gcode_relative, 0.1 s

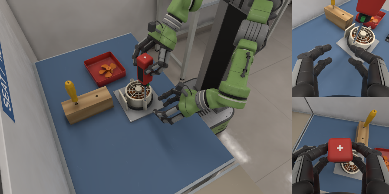R 575 200 254, 68 16 -72, 23 -97 1, 35, tips 18 -26 145, 18 25 146, -18 25 146, -18 -26 146. L 558 297 130, 54 -57 -62, -73 -68 0, 42, tips 19 29 147, 18 -29 146, -18 -29 146, -18 29 147. Base. Camera 818 650 747, -30 -54 -79, -88 48 1

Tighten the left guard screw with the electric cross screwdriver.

T1 G91 G1 X0.2 Y0.0 Z-1.7 A0.0 B0.0 C0.0 S20.2
T2 G91 G1 X0.0 Y0.0 Z0.0 A0.0 B0.0 C0.0 S41.9
